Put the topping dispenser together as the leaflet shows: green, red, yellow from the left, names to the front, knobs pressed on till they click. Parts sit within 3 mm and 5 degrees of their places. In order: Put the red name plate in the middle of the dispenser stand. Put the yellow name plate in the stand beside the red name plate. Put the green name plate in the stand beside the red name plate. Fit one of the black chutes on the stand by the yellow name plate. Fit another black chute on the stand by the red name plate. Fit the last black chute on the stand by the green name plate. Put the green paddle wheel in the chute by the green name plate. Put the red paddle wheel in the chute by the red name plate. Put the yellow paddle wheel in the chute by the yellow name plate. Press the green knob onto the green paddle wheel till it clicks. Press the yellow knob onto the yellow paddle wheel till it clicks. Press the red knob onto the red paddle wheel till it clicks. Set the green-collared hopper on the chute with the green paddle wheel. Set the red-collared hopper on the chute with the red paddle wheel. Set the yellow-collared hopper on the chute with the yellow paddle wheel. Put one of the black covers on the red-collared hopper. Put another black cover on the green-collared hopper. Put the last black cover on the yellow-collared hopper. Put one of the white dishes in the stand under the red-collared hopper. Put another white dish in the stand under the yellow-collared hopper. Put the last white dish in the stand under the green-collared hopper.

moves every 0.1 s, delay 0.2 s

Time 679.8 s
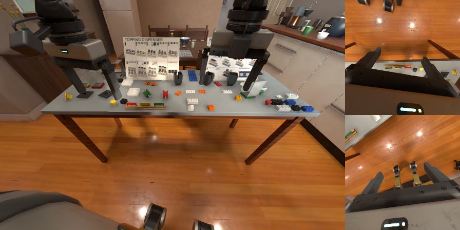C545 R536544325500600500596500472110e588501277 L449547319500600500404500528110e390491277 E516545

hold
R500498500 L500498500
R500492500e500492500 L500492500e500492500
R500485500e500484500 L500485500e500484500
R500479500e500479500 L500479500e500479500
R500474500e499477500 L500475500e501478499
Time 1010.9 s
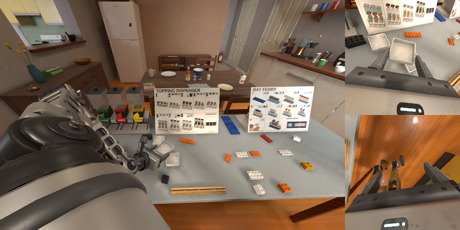C538 R587583225500600500570500429110e603529151 L487625339548553570582500443069e420546331 E545538

B500500575
B500500571
R500500499 B500500567
B500500562
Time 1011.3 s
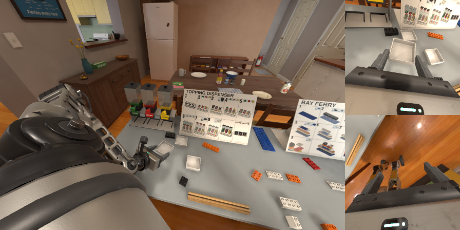C538 R587583225500600500570500429110e605529155 L487625339548553570582500443069e417546328 E545538

B500500557
L501500500 B500500550
B500500543
B500500536
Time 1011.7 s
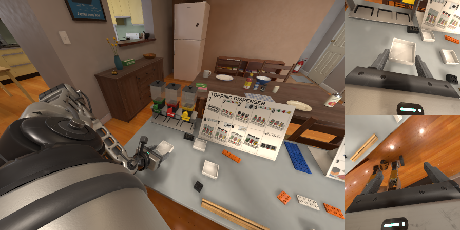C538 R587583224500600500570500429110e604529153 L487625339548553570582500443069e419546330 E545538

B500500529
B500500520
R500500499 B500500512
L501500500
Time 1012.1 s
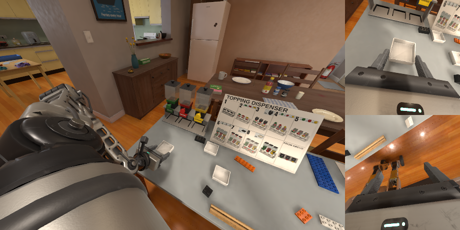C538 R587583224500600500570500429110e605529155 L487625339548553570582500443069e417546328 E545538

hold
hold
hold
L500499501
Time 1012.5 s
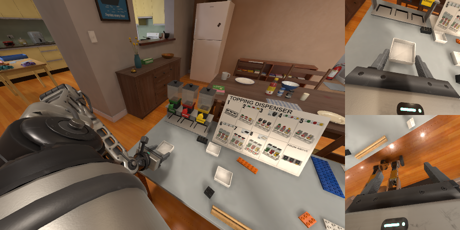C538 R586583224500600500570500429110e605530155 L488625339548553570582500443069e417546329 E545538

L502496504
L505491509
L510483519500499500500
L515476528
L518472534500498500500
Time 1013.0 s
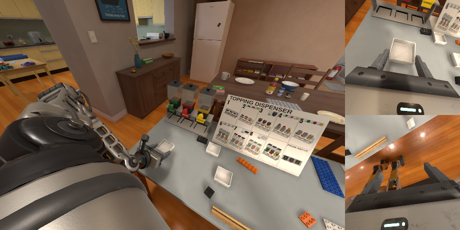C538 R586583224500600500570500429110e605530154 L489624341548553570582500443069e416545328 E545538

L520469538
L522469541500498500500
L522471542
L522474541501498500500
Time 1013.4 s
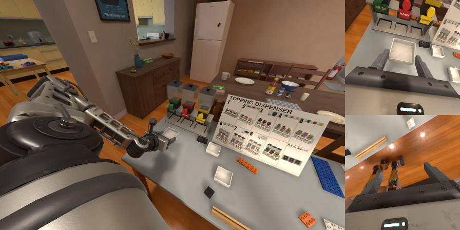C538 R586583224500600500570500429110e605530154 L496612355546553571584500445069e414539327 E545538

L520477540501498500500
L517488533500498500500
L513502525
L509524516
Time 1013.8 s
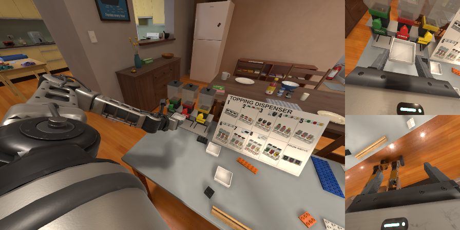C538 R586583224500600500570500429110e605530154 L506601373544553572585500448069e417539330 E545538

L505541509
L502552504e521520509
L501553503
L506545509
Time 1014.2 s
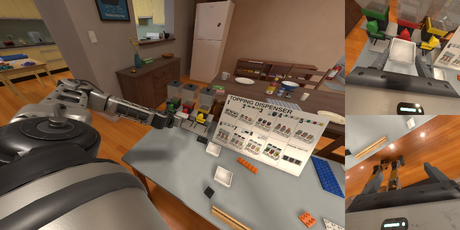C538 R586583224500600500570500429110e605530154 L510607381544553573586500449069e424545334 E545538

L510536516
L510522517500499500500
L507511512
L503504506
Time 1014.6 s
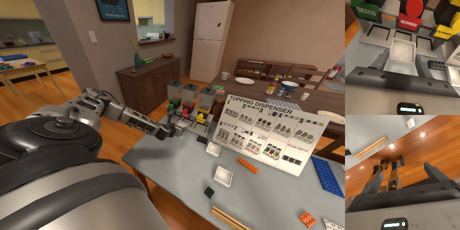C538 R586583224500600500570500429110e605530154 L513629386544553573586500449069e434554337 E545538

hold
hold
L500499500
hold
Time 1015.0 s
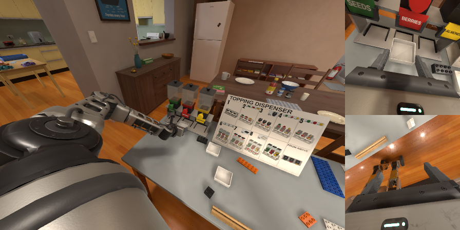C538 R586583224500600500570500429110e605530154 L515632389543553573586500449069e437557337 E545538

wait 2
L502500504501500501500
L504501508501500502500
L508503514502501503500
L510505517503501504500
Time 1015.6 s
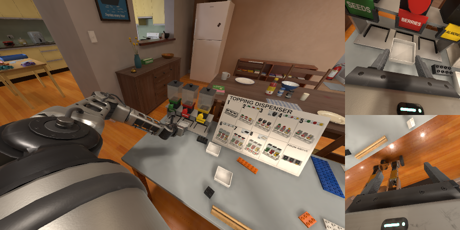C538 R586583224500600500570500429110e605530154 L515632390543553574586501449069e438557337 E545538

L508506513502501504500
L504507506501500503500
L501507502
L500507500
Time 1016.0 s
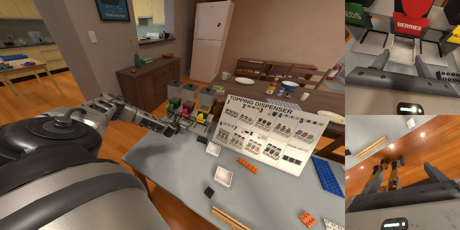C538 R586583224500600500570500429110e605530154 L518634396541553575585507448069e443559338 E545538

L502504499
L504502498
L502502499499500497500
L500503500497501495500
